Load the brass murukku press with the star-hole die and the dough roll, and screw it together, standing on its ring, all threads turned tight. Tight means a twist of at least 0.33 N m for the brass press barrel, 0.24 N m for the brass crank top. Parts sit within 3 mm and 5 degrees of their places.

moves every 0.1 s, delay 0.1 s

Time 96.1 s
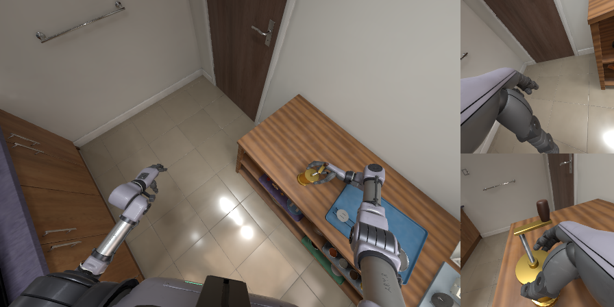C569 R608696297427566484479500598065t515506625i524584625m505586625r489540563l473537556e604629225 L412693289500600500484500401096t515512623i526395624m505394625r484394622l460398603e389629188

R502501496500527499500r500500497l500500498
R501502494500531500500
R500503493499535500500r500501497l500501498
R499504493499540500500
R498504492500537500500
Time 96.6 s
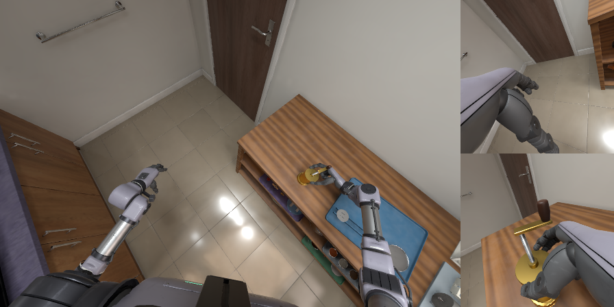C569 R608696297430567524533501594064t515505625i524584625m505586626r488541558l473538553e603635189 L412693289500600500484500401096t515512623i526395624m505394625r484394622l460398603e389629188

R498505493500529500500m500484497r500501498l500501498
R498505494500526500500
R498506494500524501500
R498506494499523501500
R498506495499523500500r500501500l500501500
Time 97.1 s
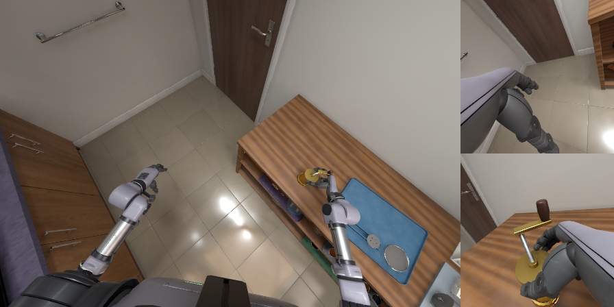C569 R608696296453566559578499563064t515506625i524584625m505586626r488542556l472539551e584644177 L412693289500600500484500401096t515512623i526395624m505394625r484394622l460398603e389629187

R497506495499522500500
R497506495498522501500
R497506496498524501500
R497506496499525501500
R496506496499529501500
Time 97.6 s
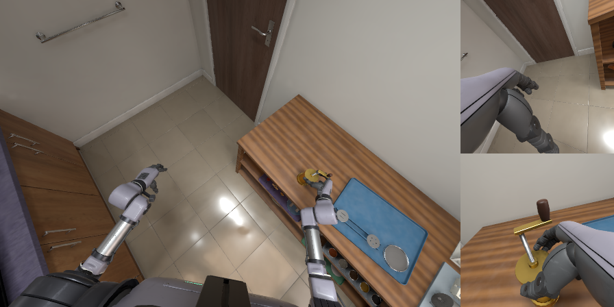C569 R607696295479566572596499529064t515506625i524584625m505586626r488543556l472540551e568649178 L412693289500600500484500401096t515512623i526395624m505394625r484394622l460398603e389629187

R495507497499541501500
R493507498499550501500
R492506499500553501500
R493505500500550501500
R493505501499545501500
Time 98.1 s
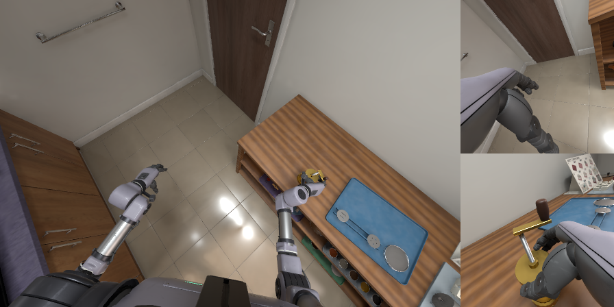C569 R607696295538565566587500450064t515505625i524584625m505585625r488543556l472540551e546652203 L412693289500600500484500401096t515512623i526395624m505394625r484394622l460398603e389629187

R495505501499534501500
R497505499499517501500
R498505498499505502500
R499505497
hold
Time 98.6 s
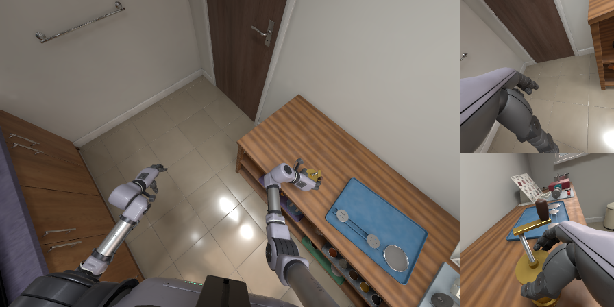C569 R606696295561565546561499420064t514505624i524584625m505586626r488543556l472540551e544650218 L412693289500600500484500401096t515512623i526395624m505394625r484394622l460398603e389629187

R499504497t501521499i500491500m500490499
R499503498t500503500i500498500m500498500
R499501498500500501500t500499500i500501500m500501500
R500499499
R500498499500498501500t500501500i500501500m500501500
R501498499500493500500t500501500i500501500m500501500
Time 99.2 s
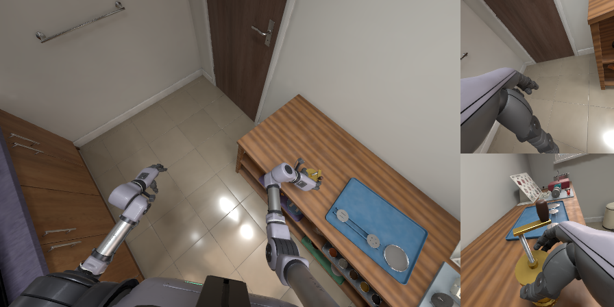C569 R606696295560566546561500421069t514503624i524585625m505587626r488543556l472540551e544650217 L412693289500600500484500401096t515512623i526395624m505394625r484394622l460398603e389629187

R502500498500484500500t500497500i500504500m500504500
R504501497500469500500t500493500i501509500m500507500r500498504l500499503
R506501496500456500500t500494500r500499505l500499504
R507500495500450500500t501499500r500499505l500499505
R507499498501450500500r500499505l500499504
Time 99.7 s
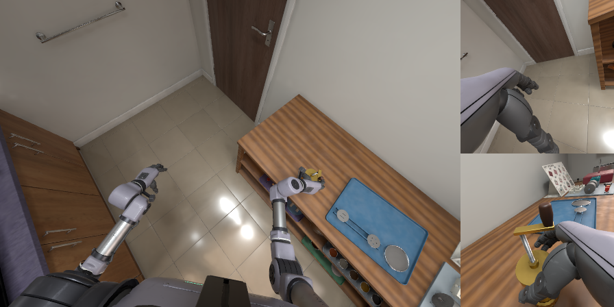C569 R607696295528567569593500463083t514497624i525594625m505594626r488542560l473539554e552653191 L412693289500600500484500401096t515512623i526395624m505394625r484394622l460398603e389629188

R506498500501454500500r500499505l500499504
R505498501501459501500r500499504
R504499501501466501500
R504499501500472500500
R504499502500477500500
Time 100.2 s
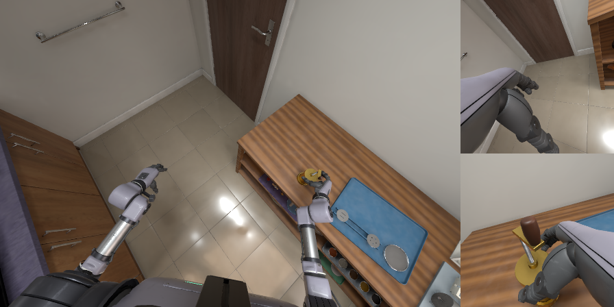C569 R608696295471566569593501538081t515498624i525595625m505595626r489540566l473538559e574647177 L412693289500600500484500401096t515512623i526395624m505394625r484394622l460398603e389629188

R503499502500478500500
R502500502500478500500
R502500502500478500500
R502500502499478500500
R502500502499476500500
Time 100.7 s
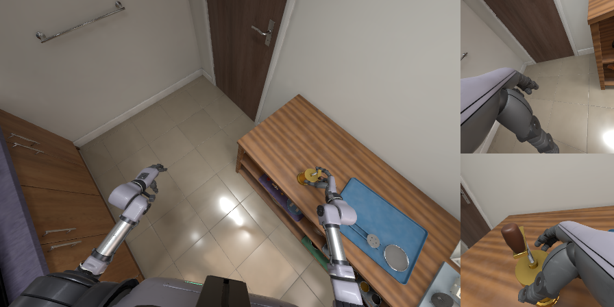C569 R608696296446566552569500572081t515498624i525595625m505595626r489540566l473538559e593640180 L412693289500600500484500401096t515512623i526395624m505394625r484394622l460398603e389629188

R502500503499474500500
R503499504499472500500
R503500505499468500500
R502500505500463500500
R501499506500461501500
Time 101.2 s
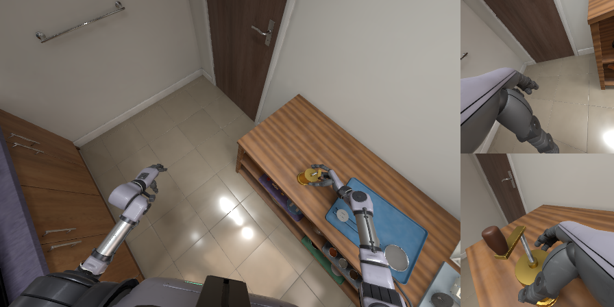C569 R608697296427567517522500597081t515498624i525595625m505595626r489540566l473538559e605634201 L412693289500600500484500401096t515512623i526395624m505394625r484394622l460398603e389629188

R499499504499468501500
R498500503499474500500
R498501501498482500500
R497500500498491500500
R498500499
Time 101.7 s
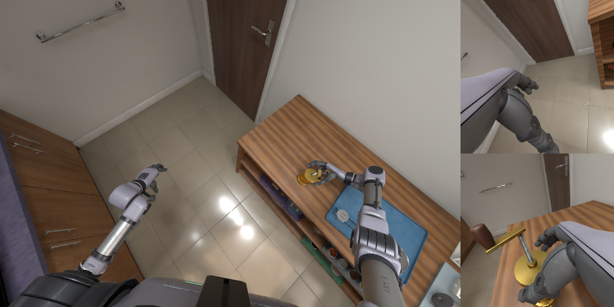C569 R608696297427566482475499597081t515498624i525595625m505595626r489540566l473538559e603627231 L412693290500600500484500401096t515512623i526395624m505394625r484394622l460398603e389629187

R499501498499499500500
hold
hold
hold
R499500500t500504500i500495500m500497499
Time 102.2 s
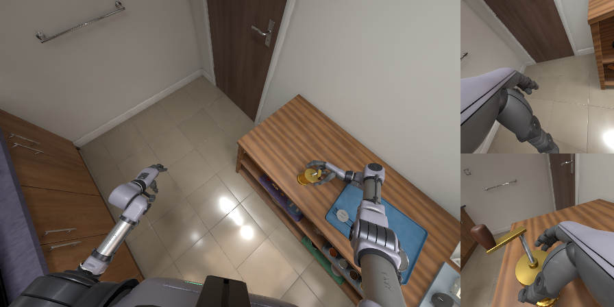C569 R608696297427566481475500597081t515498624i525595625m505595626r489540566l473538559e603626232 L412693289500600500484500401096t515512623i526395624m505394625r484394622l460398603e389629187

R500500502t500505500i499493500m500496499
Rt500505500i499494500m500495500
R500500501t500505500i499494500m500495500
Rt499500500i499494500m500495500
Ri499494500m500495500
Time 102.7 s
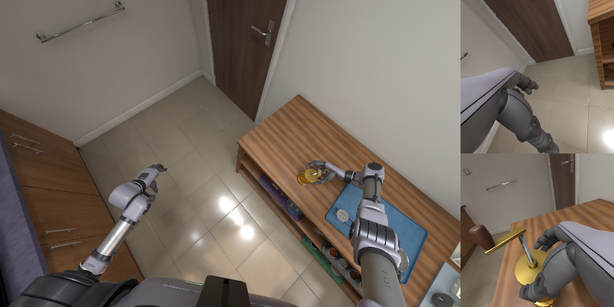C569 R608696297427566481474500597069t515503624i524586625m505588625r489540566l473538559e603626233 L412693289500600500484500401096t515512623i526395624m505394625r484394622l460398603e389629187

Ri500499500m500495500
Rt500501500m500495500
Rt500507501i500497500m500498500
R500500499500501500500t501520500i499490500m500492499r500500498l500500498
R501500499500504500500t502532498i499484499m500486498r500500497
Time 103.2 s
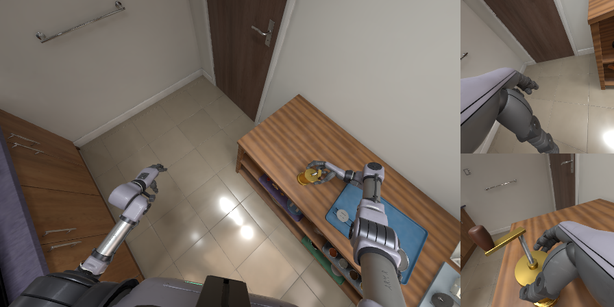C569 R608696297427566481475500597066t515503625i524583625m505585625r489540565l473538559e603626232 L412693289500600500484500401096t515512623i526395624m505394625r484394622l460398603e389629188

R501501499500508500500t502534496i499484498m500484496r500500497l500500497
R501501498500516499500t502534496i499483498m500484496r500500497
R501501496500525499500i499484498r500500497l500500498
R500502494500531500500r500500497l500500498
R500503494499537500500r500501497l500500498
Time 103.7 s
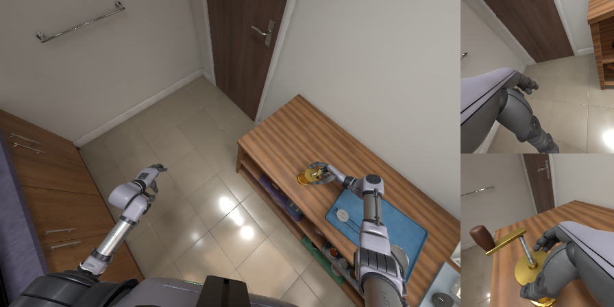C569 R608696297426567507510500600064t514504625i524582625m505584625r489540560l473538555e605634205 L412693289500600500484500401096t515512623i526395624m505394625r484394622l460398603e389629188

R498504493499541500500
R497505493500537500500m500485497r500501497l500501498
R497505494501530501500
R496506495500525501500
R496506495500524500500t503534496r500501499l500501499
